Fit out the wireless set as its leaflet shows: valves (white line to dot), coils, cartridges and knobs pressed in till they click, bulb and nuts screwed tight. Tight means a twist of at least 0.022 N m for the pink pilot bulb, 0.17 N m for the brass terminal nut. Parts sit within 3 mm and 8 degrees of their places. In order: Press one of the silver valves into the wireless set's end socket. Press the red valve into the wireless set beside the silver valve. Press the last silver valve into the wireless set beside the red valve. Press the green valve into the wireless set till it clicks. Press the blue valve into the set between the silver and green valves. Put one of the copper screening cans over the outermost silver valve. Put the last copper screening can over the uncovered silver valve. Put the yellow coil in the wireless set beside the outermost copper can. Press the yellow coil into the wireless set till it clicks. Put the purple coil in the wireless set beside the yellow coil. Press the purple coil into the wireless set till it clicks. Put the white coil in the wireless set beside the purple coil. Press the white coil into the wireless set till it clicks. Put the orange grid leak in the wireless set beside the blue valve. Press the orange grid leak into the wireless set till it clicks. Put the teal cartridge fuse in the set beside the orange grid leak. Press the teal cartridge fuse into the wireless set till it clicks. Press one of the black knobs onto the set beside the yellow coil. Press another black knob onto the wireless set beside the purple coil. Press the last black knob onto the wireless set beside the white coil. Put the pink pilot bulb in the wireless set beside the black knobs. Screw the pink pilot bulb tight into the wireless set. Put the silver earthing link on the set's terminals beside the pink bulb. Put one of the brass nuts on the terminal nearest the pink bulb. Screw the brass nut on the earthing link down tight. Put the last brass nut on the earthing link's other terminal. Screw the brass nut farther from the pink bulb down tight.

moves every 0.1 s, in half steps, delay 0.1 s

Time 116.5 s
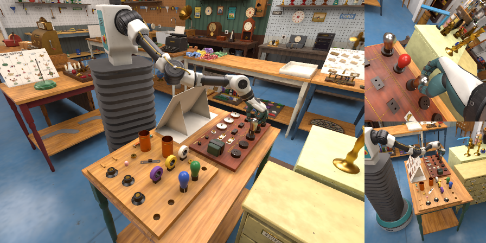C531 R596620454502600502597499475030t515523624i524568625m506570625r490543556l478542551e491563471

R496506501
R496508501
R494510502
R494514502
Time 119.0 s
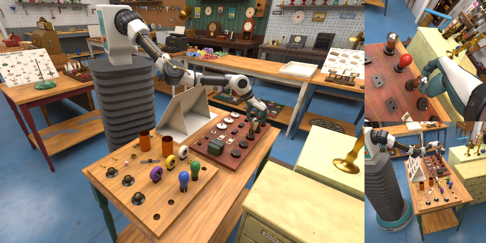C531 R596619455502600498598497482030t515523624i524568625m506570625r490543556l478542551e490563471

hold
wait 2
R496498501
R494500502500498500500
hold
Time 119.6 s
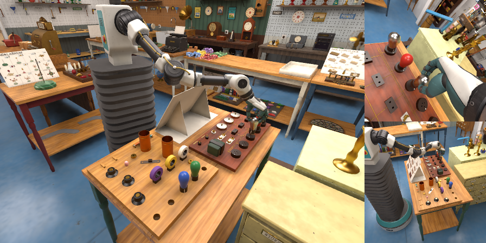C531 R596619455502600498599497483030t515523624i524568625m506570625r490543556l478542551e491563471

R496498501
R498498501
R497502503
R497504503
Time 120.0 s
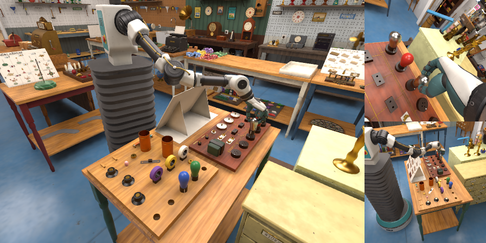C531 R596620455502600498599498484030t515523624i524568625m506570625r490543556l478542551e491563471

R496504501
R496504501
R496506501
R496508501
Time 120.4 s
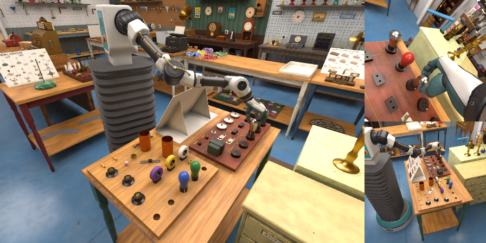C531 R596621455502600498599497484030t515523624i524568625m506570625r490543556l478542551e491564472

R496510501
R496514501
R496516501
R497514503
